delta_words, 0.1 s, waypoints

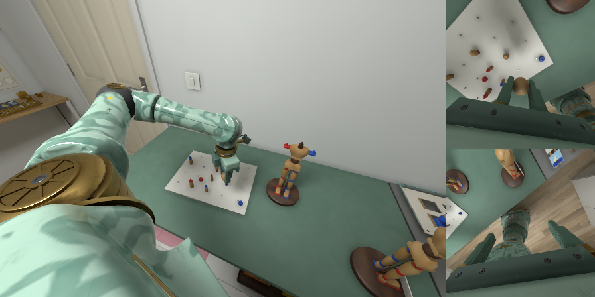R 336 184 0, 0 100 0, 67 0 -74, 110. L 9 452 379, 0 100 0, 37 0 -93, 30. Base. Head 48 40. Camera 587, 0 64 76, 100 0 0

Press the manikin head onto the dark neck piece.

R right 1 tipaway 0 L right 62 up 58 away 6 tipleft 1 close 10 B500500500 E499500
